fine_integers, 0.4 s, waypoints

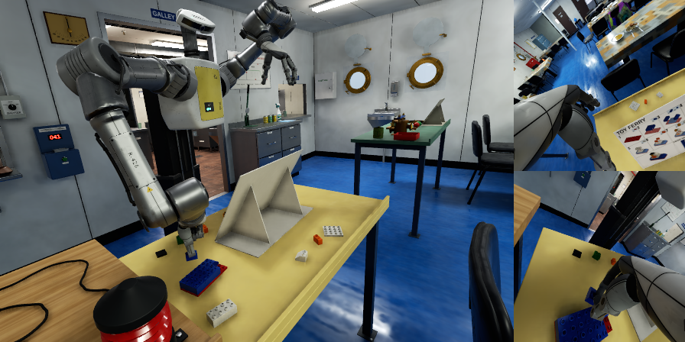R 280 -521 79, -2 2 -100, -57 82 3, 0, tips 18 43 122, 19 58 124, 7 49 68, -11 47 61. L 432 -42 542, -9 5 -99, -97 21 10, 104, tips 9 10 133, 25 -112 135, 6 -113 135, -11 -113 131. Base. Camera 683 -1054 477, -32 91 -27, 95 31 -8
27966,-52111,7920,9263,-29857,-434,0,1839,4300,12250,1932,5801,12362,727,4896,6815,-1081,4664,6072,43238,-4197,54171,19405,-24130,-1498,10370,877,991,13309,2491,-11246,13485,648,-11257,13531,-1138,-11320,13130,0,0,0

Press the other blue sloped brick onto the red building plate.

31165,-50622,7686,2654,-31305,-450,0,1887,5035,11939,2049,5096,11958,725,4900,6821,-1079,4667,6064,43252,-4190,54165,19408,-24130,-1499,10370,877,990,13309,2491,-11247,13484,648,-11253,13532,-1138,-11320,13130,2,1,0
